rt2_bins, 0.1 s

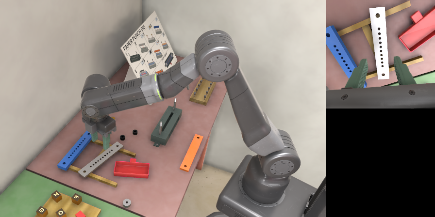R 574 276 107, 0 0 -100, -100 6 0, 46. Base. Camera 18 801 908, 40 -65 -65, -82 -57 7

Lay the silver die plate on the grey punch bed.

0 128 128 122 128 128 128 147 128 128 128
